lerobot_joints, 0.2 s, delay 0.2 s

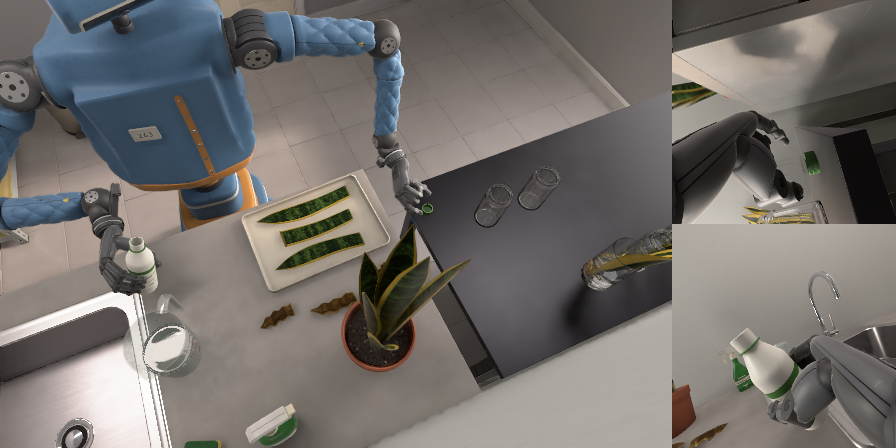R joints 42 51 -80 136 -40 -68 150, 456 -101 270, 62 71 -33, 78 -53 33, 37, tips 16 17 123, 26 69 125, 6 73 125, -15 76 121. L joints -8 82 -60 88 101 61 -77, 339 632 47, 62 68 -39, -78 61 -17, 38, tips 17 -9 123, 27 -83 125, 6 -43 75, -13 -40 67. Torso joints 394. Camera 893 224 1134, -45 11 -89, 27 96 -1
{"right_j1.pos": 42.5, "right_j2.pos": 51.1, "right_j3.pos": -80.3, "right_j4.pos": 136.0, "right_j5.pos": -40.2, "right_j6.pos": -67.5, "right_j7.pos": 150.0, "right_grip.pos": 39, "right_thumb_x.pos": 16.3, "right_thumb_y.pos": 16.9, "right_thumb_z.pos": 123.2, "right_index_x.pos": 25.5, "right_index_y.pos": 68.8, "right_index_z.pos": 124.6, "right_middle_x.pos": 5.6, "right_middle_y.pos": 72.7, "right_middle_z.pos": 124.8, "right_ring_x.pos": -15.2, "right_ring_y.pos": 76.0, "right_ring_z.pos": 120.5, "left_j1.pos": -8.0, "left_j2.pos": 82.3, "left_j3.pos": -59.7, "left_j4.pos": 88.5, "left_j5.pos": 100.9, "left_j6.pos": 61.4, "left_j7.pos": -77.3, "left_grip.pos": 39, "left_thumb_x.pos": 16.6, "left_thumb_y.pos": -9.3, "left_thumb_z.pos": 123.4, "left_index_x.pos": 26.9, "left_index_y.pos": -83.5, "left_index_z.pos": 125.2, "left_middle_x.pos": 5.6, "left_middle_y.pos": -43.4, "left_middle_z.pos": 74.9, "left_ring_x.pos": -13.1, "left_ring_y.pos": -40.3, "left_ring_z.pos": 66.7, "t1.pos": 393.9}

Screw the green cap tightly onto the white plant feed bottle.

{"right_j1.pos": 42.5, "right_j2.pos": 51.1, "right_j3.pos": -80.3, "right_j4.pos": 136.1, "right_j5.pos": -40.1, "right_j6.pos": -67.5, "right_j7.pos": 149.9, "right_grip.pos": 23, "right_thumb_x.pos": 19.2, "right_thumb_y.pos": 47.9, "right_thumb_z.pos": 115.2, "right_index_x.pos": 24.5, "right_index_y.pos": 51.0, "right_index_z.pos": 119.6, "right_middle_x.pos": 5.6, "right_middle_y.pos": 62.0, "right_middle_z.pos": 121.9, "right_ring_x.pos": -15.3, "right_ring_y.pos": 73.0, "right_ring_z.pos": 120.1, "left_j1.pos": -7.6, "left_j2.pos": 81.5, "left_j3.pos": -59.6, "left_j4.pos": 87.2, "left_j5.pos": 100.3, "left_j6.pos": 60.7, "left_j7.pos": -76.7, "left_grip.pos": 34, "left_thumb_x.pos": 16.6, "left_thumb_y.pos": -13.0, "left_thumb_z.pos": 123.4, "left_index_x.pos": 26.8, "left_index_y.pos": -81.7, "left_index_z.pos": 125.2, "left_middle_x.pos": 5.6, "left_middle_y.pos": -43.4, "left_middle_z.pos": 75.0, "left_ring_x.pos": -13.2, "left_ring_y.pos": -40.3, "left_ring_z.pos": 66.8, "t1.pos": 393.9}
